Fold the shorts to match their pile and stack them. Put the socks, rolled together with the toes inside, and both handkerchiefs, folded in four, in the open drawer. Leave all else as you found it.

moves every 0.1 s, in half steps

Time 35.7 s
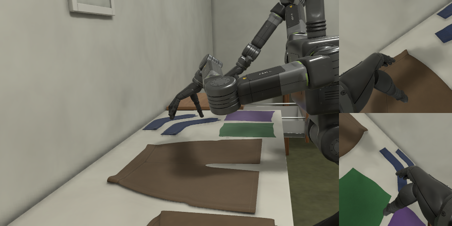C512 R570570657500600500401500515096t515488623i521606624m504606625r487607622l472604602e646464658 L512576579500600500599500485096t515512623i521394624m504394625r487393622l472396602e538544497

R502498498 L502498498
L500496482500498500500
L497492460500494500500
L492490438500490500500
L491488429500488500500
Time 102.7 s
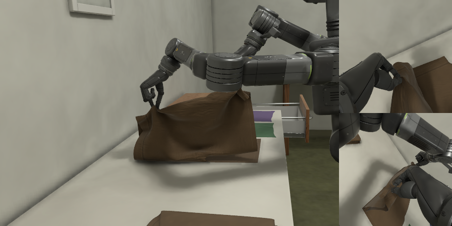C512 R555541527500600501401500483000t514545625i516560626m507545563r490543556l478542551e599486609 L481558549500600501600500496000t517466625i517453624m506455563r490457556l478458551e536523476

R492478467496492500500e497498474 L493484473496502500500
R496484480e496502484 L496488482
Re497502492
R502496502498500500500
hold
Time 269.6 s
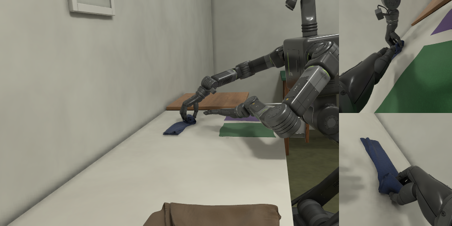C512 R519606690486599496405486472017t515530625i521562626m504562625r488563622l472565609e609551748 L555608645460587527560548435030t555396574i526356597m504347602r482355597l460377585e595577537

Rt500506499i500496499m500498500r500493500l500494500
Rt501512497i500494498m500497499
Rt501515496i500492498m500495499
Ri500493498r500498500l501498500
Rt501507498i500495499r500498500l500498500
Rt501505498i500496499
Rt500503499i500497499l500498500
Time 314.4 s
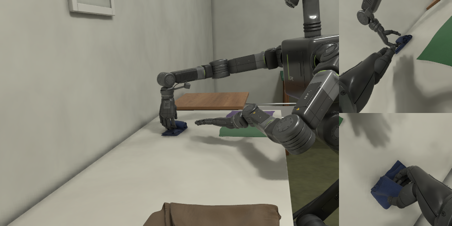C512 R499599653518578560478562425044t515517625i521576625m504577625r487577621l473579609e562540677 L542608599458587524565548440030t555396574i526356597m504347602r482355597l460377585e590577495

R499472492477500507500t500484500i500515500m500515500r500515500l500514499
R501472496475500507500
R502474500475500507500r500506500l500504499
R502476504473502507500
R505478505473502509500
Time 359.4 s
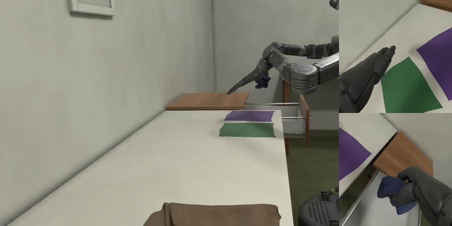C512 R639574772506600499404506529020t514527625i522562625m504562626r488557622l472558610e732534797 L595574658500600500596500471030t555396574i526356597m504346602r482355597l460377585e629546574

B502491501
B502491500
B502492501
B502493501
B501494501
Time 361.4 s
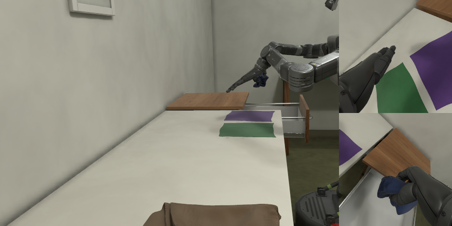C512 R640574786506600499404506528020t514527625i522562625m504562626r488557622l472558610e732534811 L596574671500600500596500472030t555396574i526356597m504346602r482355597l460377585e631546588

B502494501
B501496501
B501497500
hold
hold
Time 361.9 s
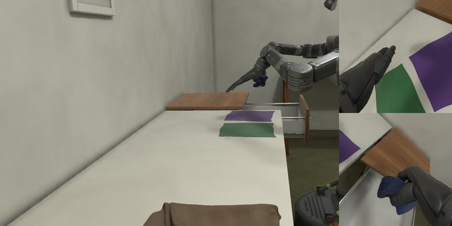C512 R640574788506600499404506528020t514527625i522562625m504562626r488557622l472558610e732534813 L596574673500600500596500472030t555396574i526356597m504346602r482355597l460377585e631546590

hold
hold
R519498520
R536502544
R546506559
R548512561
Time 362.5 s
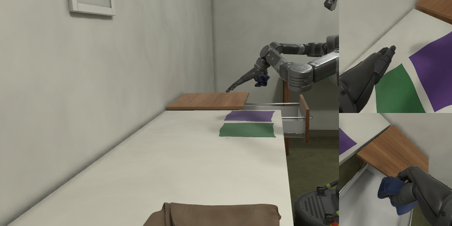C512 R645575795506600499404506528020t514527625i522562625m504562626r488557622l472558610e741531813 L596574673500600500596500472030t555396574i526356597m504346602r482355597l460377585e631546590

R548516565
R549522567500500498500
R551528566
R551534566
R550538564
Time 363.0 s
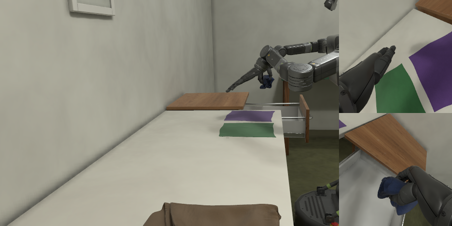C512 R658582813507600498404507528020t514527625i522562625m504562626r488557622l472558610e756525810 L596574673500600500596500472030t555396574i526356597m504346602r482355597l460377585e631546590

R548542563
R543546557500502498500
R541552551
R536558546500500498500
R534568544500500498500
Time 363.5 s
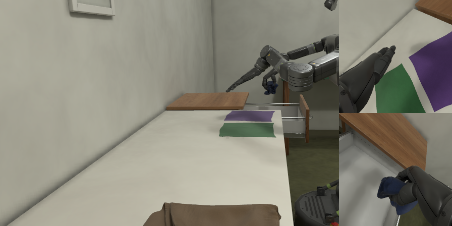C512 R668594827508600498404508528020t514527625i522562625m504562626r488557622l472558610e762522808 L596574673500600500596500472030t555396574i526356597m504346602r482355597l460377585e631546590

R529578539500500498500
R526588535500500496500
R522590528
R519590520500500496500
R515584510500500496500
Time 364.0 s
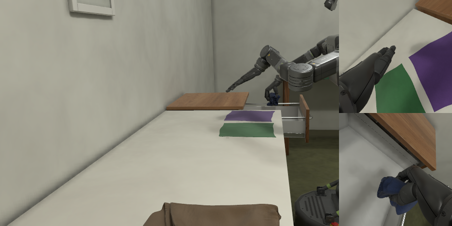C512 R676619837511599497405511528020t514527625i522562625m504562626r488557622l472558610e756527810 L596574673500600500596500472030t555396574i526356597m504346602r482355597l460377585e631546590

R512578501500500496500
R510572497499500494500
R509568495499500494500
R508560497499502494500
R506550497
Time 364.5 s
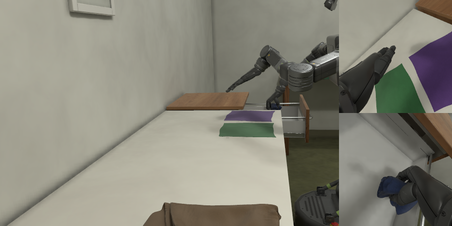C512 R679639837516599495405516528020t514527625i522562625m504562626r488557622l472558610e748536812 L596574673500600500596500472030t555396574i526356597m504346602r482355597l460377585e631546590

R504530498500500498500
hold
R502498498
hold
hold
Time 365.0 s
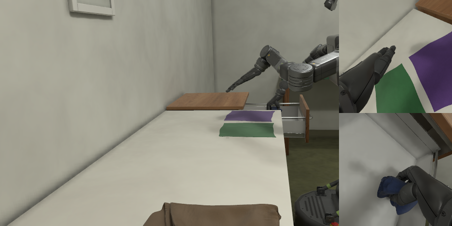C512 R679643837517598495406517528020t514527625i522562625m504562626r488557622l472558610e747538812 L596574673500600500596500472030t555396574i526356597m504346602r482355597l460377585e631546590

hold
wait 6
R504504498500500498500
R508512497500500496500
R511516495499500494500
R513516494
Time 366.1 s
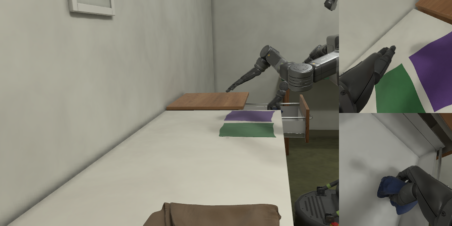C512 R681645837519598494406520528020t514527625i522562625m504562626r488557622l472558610e746539812 L596574673500600500596500472030t555396574i526356597m504346602r482355597l460377585e631546590

R517514494500500496500
R521514493499500494500e496498500
R527512491497500490500
R529510490497500490500
R527508491496500486500
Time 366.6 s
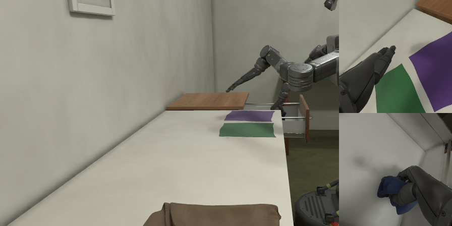C512 R687650835525597493407526527020t514527625i522562625m504562626r488557622l472558610e745539812 L596574673500600500596500472030t555396574i526356597m504346602r482355597l460377585e631546590

R517502494496500484500
R506496497496500480500
R500492498493500477500
R496492499493500477500
R496492500493500477500
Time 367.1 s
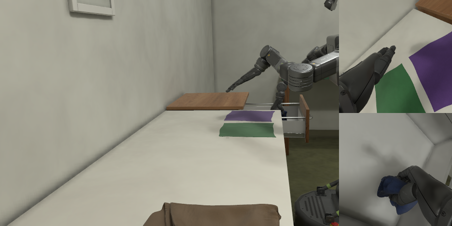C512 R689649834544589487415546525020t514527625i522562625m504562626r488556622l472558610e742542812 L596574673500600500596500472030t555396574i526356597m504346602r482355597l460377585e631546590

R492494501493500477500
R492498501493500479500
R488500501496500480500
R488500501496500480500
R486498502496500482500l500499500
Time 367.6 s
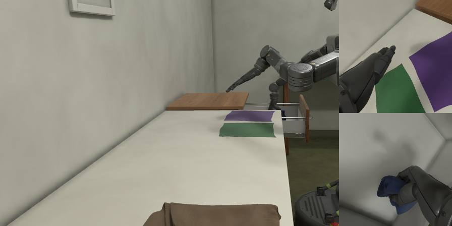C512 R687649835560578483425562522019t514527625i522562625m504562626r488556622l472558610e732547811 L596574673500600500596500472030t555396574i526356597m504346602r482355597l460377585e631546590

R488498501496500486500
R492498501
R498496500500500498500
R502496500
hold
hold
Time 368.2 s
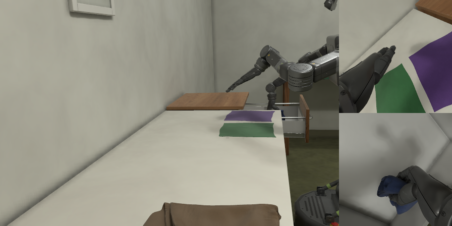C512 R686649835563575482428566521019t514528625i522562625m504562626r488556622l472557610e727550810 L596574673500600500596500472030t555396574i526356597m504346602r482355597l460377585e631546590

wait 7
R500496498i499499500l500501500
R498494498t501500499i500503500m500504500r499505501l500506500
Rt501493499i500510500m500510500r500509500l499514500
R496494500t500490500i500514500m500514500r500514500l499518500
Rt500490500i500513500r500517499l500515500
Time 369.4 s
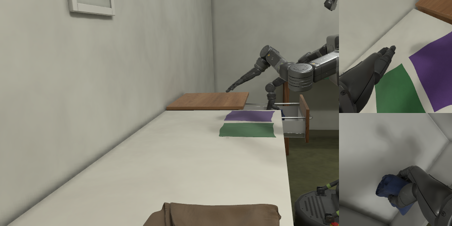C512 R685648836563575482428566521038t515520625i521573625m504573626r488567622l471573610e726550810 L596574673500600500596500472030t555396574i526356597m504346602r482355597l460377585e631546590

R496494499i500507500l501510499
R498494498t500498500i500502500r500507500
R498494498
hold
hold
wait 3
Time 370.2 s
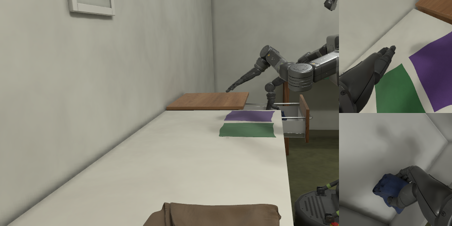C512 R684648836563575482428566521045t515517625i521577625m504577626r487577622l472580609e726549810 L596574673500600500596500472030t555396574i526356597m504346602r482355597l460377585e631546590

R492488501501498508500t500497500i500502500m500503500r500503500l500503500
R486476504504498516500t500492500i500508500m500509500r500508500l500507500
R485466506507500521500t500488500i500512500m500512500r500512500l501509500
R486460504507502523500
R490454499507500525500
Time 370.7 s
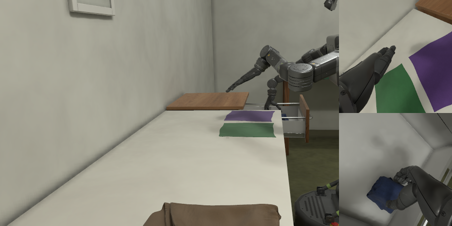C512 R680641837551585485418553524068t515506625i521589626m504588626r487589622l473589609e733545812 L596574673500600500596500472030t555396574i526356597m504346602r482355597l460377585e631546590

R492448497507500527500
R495446493507500525500l500501500
R497444490507500523500
R497448488507500521500l499502500
R499456490504500518500
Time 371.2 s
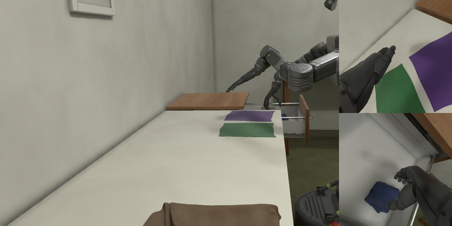C512 R678630836533594491410534526070t515504625i521589625m504589626r487590622l473591609e747535812 L596574673500600500596500472030t555396574i526356597m504346602r482355597l460377585e631546590

R501472494501500512500
hold
R500498498500500500500
hold
hold
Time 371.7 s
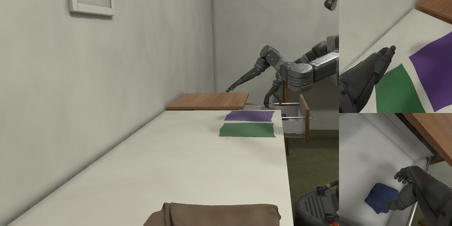C512 R678627835528596492408529526070t515504625i521589625m504589626r487590622l472590609e750532812 L596574673500600500596500472030t555396574i526356597m504346602r482355597l460377585e631546590

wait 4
Lt503501501i500501502
Lt518516510i500509510m501506505r500507507l500501501
Lt522544528i499518517m501517514r502539522l502518514
Lt503574543i498532523m502533520r505586510l509556517
Lt462591542i498524516m502535517r507595468l517579489
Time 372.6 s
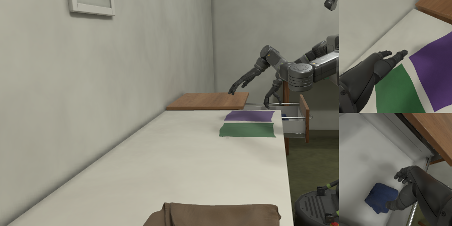C512 R678627835528596492408529526070t515504625i521589625m504589626r487590622l472590609e749532812 L596574673500600500596500472050t576434600i525374613m505363616r484396619l463398600e631546590

Lt442577524m501530510r506564448l515564462
Lt455546507i499510505l513529459
Lt474522497l505503478
Lt489508498m500502500r500500495l501500493
hold
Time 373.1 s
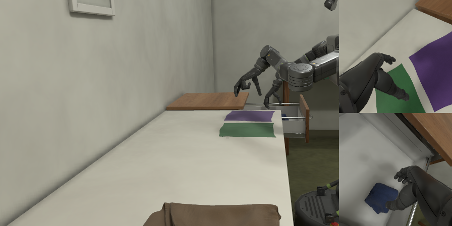C512 R678627835528596492408529526070t515504625i521589625m504589626r487590622l472590609e749532812 L596574673500600500596500472096t518511624i524394624m506393626r490460567l478461561e631546590

Ri500501500
Rt500497500i500504501m500503500r500495499l500501500
Rt500491500i501508501m501508500r500476492l502485502
Rt500486499i502513499m502513500r502455471l506459492
Rt500487498i502512498m502514500r503457455l507448466
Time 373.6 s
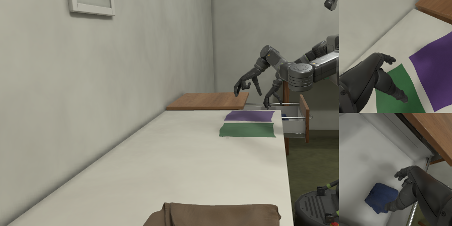C512 R678627835528596492408529526086t515496625i522598626m505597626r487564613l475573611e749532812 L596574673500600500596500472096t515512623i524394624m506394626r490460566l479461560e631546590

Rr502476455l504466451
Rr501493475l501490460
Rl500501484
Rr500500498l501500497
Rr500500498l501500498
Rl500501497
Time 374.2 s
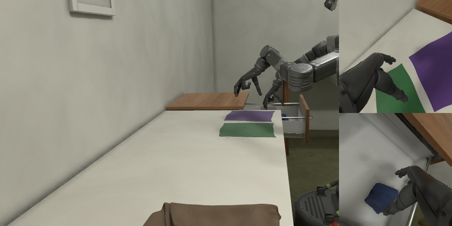C512 R678627835528596492408529526096t515488623i523606624m506606626r490540569l479538562e749532812 L596574673500600500596500472096t515512623i524394624m506394626r490460566l479461560e631546590

R499486494t500510501i500495501m500495499r500501497 Lt500494501i500507501m500505500
R492464487502502504500t500516501i500490501m500490499 L502500500t500488501i500513501m500511500
R487442479503502506500t500516501i500488501m500489500 L502502502t500486501i500514501m500511500
R485432474503500508500t500514500i500488500m501487500 L502504504500502500500i500511500m500511500
R482428470501500508500t500514500i500489500m501487500 L502504504i500511500m500512500
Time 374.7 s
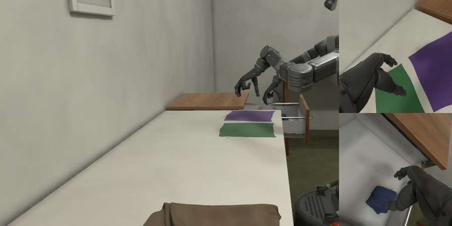C512 R676617832525597493407525527073t515505624i523593626m506594625r490540566l478539560e754529811 L596575674500600500596500472075t515497626i524410626m506405625r490460566l479461560e631547590

R480428466501502508500t500514500i500489500m500488500 L502504504500502500500t500497499i500511500m500512500
R475428465503502508500t500514500i500489500m500488500 L503506506t500492500i500511500m500512500
R473428461503502508500t500510500i500489500m500488500 L501506506500502500500t500489500i500511500m500512500
R472434455503502508500t500502500i500488500m500488500 L500508504i500511500m500512500
R470440451503502510500t500501500i500495500m500495500 L502508504500502500500t500491500i500506500m500507500
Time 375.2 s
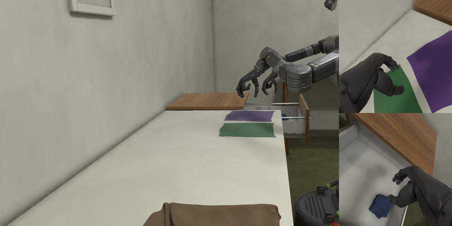C512 R669599822517598495406518529037t515523624i523575626m506574625r490540566l478539560e758525810 L596576675500600500595500470047t515487625i524427626m506424626r490460566l479461560e630548591

R467450448501500510500t500501500i500495500m500495500 L502508504t500490500i500504500m500506500
R465462444501500510500i500497500 L503506506502502500500t500497500m500501500
R460474438503502508500t501505499i500495499m500496499r500500499 L501508506t501493499i500506499m500506499r500500499l500499499
R455480433503502506500t501500500i500498500m500499500r501500500 L499508504500502500500t500498500i500501500m500502500r500500501l500499500
R452482425500502504500t500504499i500497499m500498499 L499508504t500495499i500501499m500502499r500500501
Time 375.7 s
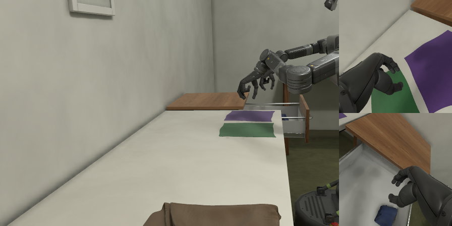C512 R659590807510600497405510531028t515525624i523569625m506569625r490540566l478539560e754527811 L597579677500600500595500469030t515478624i524433625m506432625r490460565l479461559e630549592

R450484422500502504500t501511498i500494499m500494499r500500497l501500498 L499506504500502500500t501487497i499504499m500505498r500500498l500500498
R445484416503502506500t500500501i501500500m500500501r499500500l501500500e435526512 L499508504t500498500i500498500m500499500r499500500l500501500
R445486412503502506500i500503501m500502501e425522509 L497508504r499500500
R445486410503502506500i500504501l500500501 L497510504r500500501
R444490408500502504500 L499510504500502500500
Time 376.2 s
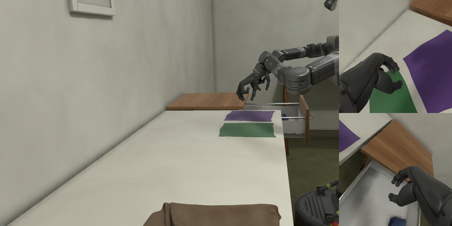C512 R644587786505600499406505533028t515526625i524569625m506569625r490540566l479539560e736533813 L596581679500600500595500468029t515475624i524431625m506431625r490460566l478461559e630550594

R446490408501500506500 L499510504
R449492412503500506500 L499510504
R451494415503502506500 L500512504
R454496421 L500514504502502500500
R458500425500502502500 L501516506
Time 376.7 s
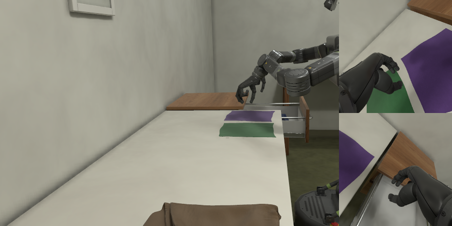C512 R632585765501600500406501534029t515525625i524569625m506569625r490540566l479539560e711541809 L595585680500600500594500467030t515475624i524431625m506431625r490460566l478461560e630552595

R463508428500502502500e424516469 L503518506500502502500
R465516432e429516466 L503520506
R468522437e435520464 L503522506500502500500
R471526441e441524463 L503526508
R471528443500502500500e447524462 L503526508
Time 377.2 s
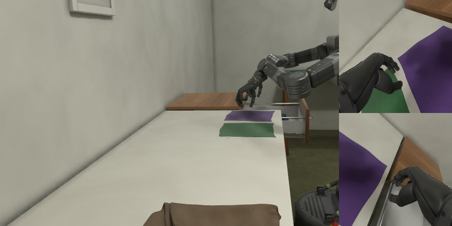C512 R621590746500600500406500535029t515525625i524569625m506569625r490540566l479539560e693546800 L595591683500600500594500465030t515475624i524431625m506431625r490460566l478461560e631555596

R474528449e453522463 L503524506
R478528452 L503522506500502500500
R485522464 L505518505
R492508481
R500500496 L502500500
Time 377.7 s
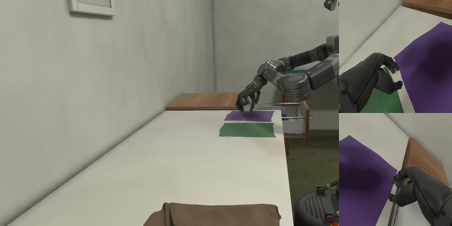C512 R615596735501600500407500536029t515525625i524569625m506569625r490540566l479539560e684551792 L596597684501600500593500464030t515475624i524431625m506431625r490460566l478461560e631558597

hold
hold
hold
hold
R500498502
L502498502
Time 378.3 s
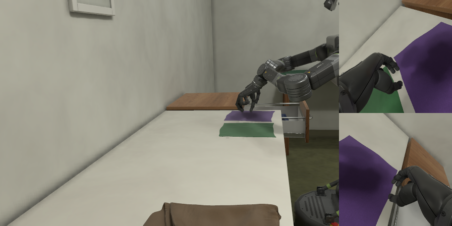C512 R615596736500600500407500536029t515525625i524569625m506569625r490540566l479539560e684551792 L596597684500600500593500464030t515475624i524431625m506431625r490460566l478461560e631558597

hold
hold
hold
R504504500 L502504500
R504512501 L504510500
R506518501 L504516500
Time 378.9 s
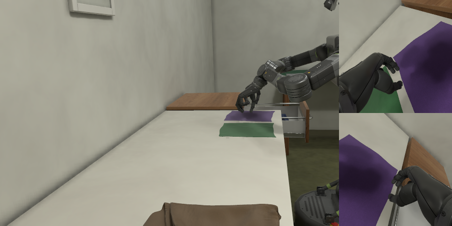C512 R616598736500600500407500536029t515525625i524569625m506569625r490540566l479539560e684552792 L596598684500600500593499464030t515475624i524431625m506431625r490460566l478461560e632558597

R506520501 L506518499
R506520503 L506520499500500502500
R506520503 L506520501
R506520503 L506520501
R506520503 L506518501
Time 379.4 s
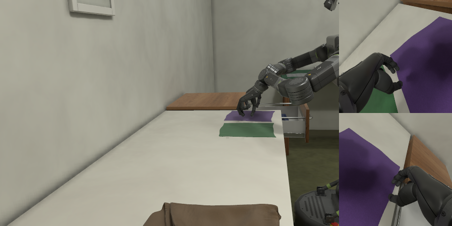C512 R617604737500600500407500536029t515525625i524569625m506569625r490540566l479539560e686554793 L597604684500600500593500464030t515475624i524431625m506431625r490460566l478461560e633561597

R504518503 L504516500e502502498
R504514501 L504514500
hold
hold
R502498500 L502498500
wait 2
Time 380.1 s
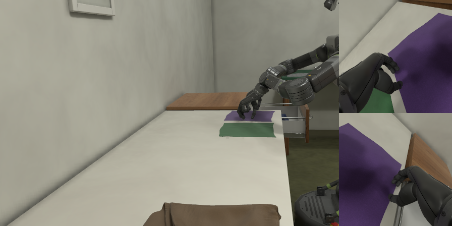C512 R618607737500600500407500536029t515525625i524569625m506569625r490540566l479539560e687556793 L597607684500600500593500464030t515475624i524431625m506431625r490460566l478461560e633562597

R502500498 L502500500
R502502498 L502502500
R502504500 L502504500
R500504500 L500504498
R500504500 L500504498
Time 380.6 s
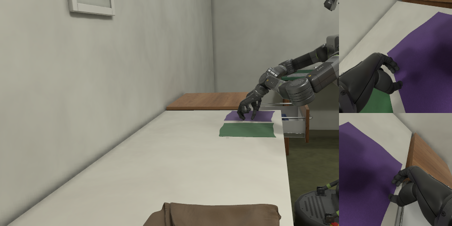C512 R618608737500600500407500536029t515525625i524569625m506569625r490540566l479539560e688556793 L597608684500600500593500464030t515475624i524431625m506431625r490460566l478461560e634562597

R502504500 L502504500
R502504500 L502504500
R502506500 L502504500
Rt500499500
Rt500499499 L502506500
Lt500501500
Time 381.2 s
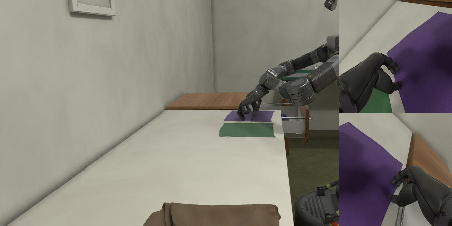C512 R617609737500600500407500536029t515524624i523569625m506569625r490540566l479539560e688557792 L597609684499600500593501464030t515475624i524431625m506431625r490460566l478461560e634563597

hold
R504504500500500500500m500501500
Ri501501500
Rt500501500i500498500m500498500 Lt501498500i500502500m500502500
R502506500t500503500i500496500m500496500 L502504498t501496500i500504500m500504500
Li500504500m500504500
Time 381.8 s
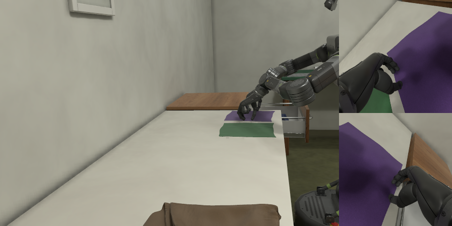C512 R617609737499600500407499536029t515524624i524568625m506568625r490540566l479539560e688557792 L597609684499600500593501464029t515476624i523432625m506432625r490460566l478461560e634563597

Ri500495500m500496500 Lt500496500i500504500m500504500
R504504500t500503500i500496500m500496500 Lt500496500i500504500m500504500
Ri500496500m500496500 Lt500496500i500504500m500504500
Ri500496500m500496500 Lt500495500i500504500m500504500
Rt500503500i500496500m500496500 Lt500495500i500504500m500504500
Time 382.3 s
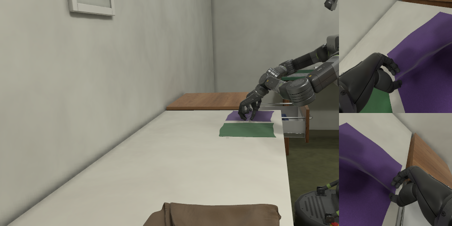C512 R617609737499600500407499536019t515528624i524562625m506562625r490540566l479539560e688557792 L598609684500600500593500464019t515472624i524438625m506438625r490460566l478461560e634563597

R504506500i500495500m500496500 Lt500495500i500505500m500504500
Rt500503500i500495500m500496500 L500502500t500494500i500505500m500504500
Rt500504500i500495500m500496500 Lt500494500i500505500m500505500
Ri500495500m500495500 L500504500t500494500i500505500m500505500
Rt500504500i500494499m500495500 Lt501493500i500505500m500505500
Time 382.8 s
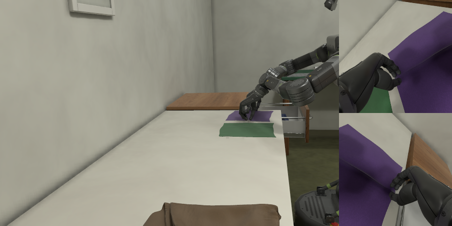C512 R617608737499600500407499536009t515531624i524555626m506555625r490540566l479539560e688557792 L597608685500600500593500464005t515466625i524445626m506445625r490460566l478461560e634563597

R504506501t500504500i500494499m500495500 Lt500493500i500505500m500505500
Rt500504500i500494499m500495500 Lt501493499i500506499m500505500
Rt500505500i499494499m500495500 L500504498t500491499i500506499m500505500
Rt500504500i499496499m500496500 Lt501490497i499505498m500503498
Rt500505500 Lt502476491i496511496m499509495r500500498l501499498
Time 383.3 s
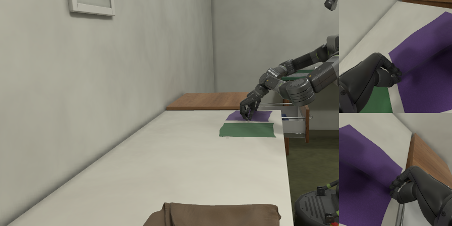C512 R617608737499600500407499536000t515535624i524549625m507549626r490540566l479539560e688557793 L597608684499600500593501464000t515463626i525450626m506450626r490460566l478461560e634563597

R502506500t500504500 L502504498t504463482i494516492m498515490r500500497
Rt502514495i498495498m499493496r500500499l500500499 Lt504461480i494518492m498517490l501499497
Rt503527489i496488495m498487492r500500497l501500497 Lr500500497
R504504500t505536482i494483492m497482489 L502504498r500500497l501500498
Rr500500497 Ll500500498
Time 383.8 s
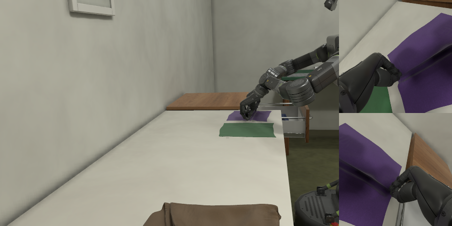C512 R617608737500600500407500536000t514538624i523546624m506548625r490540564l479539557e688557792 L598608685499600500593501464000t514456624i524451625m506451625r490460562l479460556e634563597

R502504502r500500497l501500497 Lr500500497l500500498
Ll500500498
R502506502r500500497 Lr500499497l500499498
Rr500501497l500500498 Ll500499498
Rl500500498 Lr500499498l500499498
